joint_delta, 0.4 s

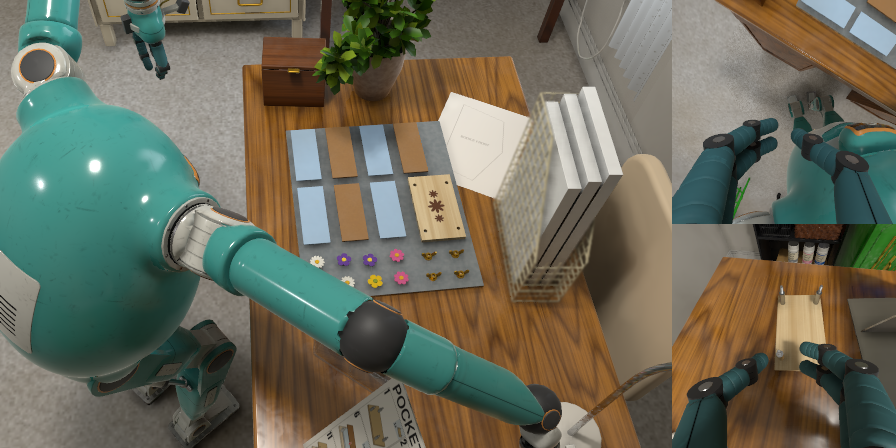R joints 65 118 -99 68 -86 49 7, 171 -893 103, -28 -56 -78, -89 46 -1, 34, tips 0 -26 146, 12 25 147, -12 25 147. L joints 132 74 -52 137 -43 99 -3, 253 149 321, 0 0 -100, -26 -97 0, 14, tips 0 16 146, 12 -14 147, -12 -14 147. Torso joints 397. Base. Camera -235 -736 1271, 42 35 -84, 69 -72 5

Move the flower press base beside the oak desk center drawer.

R483467478437535465455500t500500500i500500501m500500500 L500499500500500500500501t500501500i500499500m500499500 B500500500
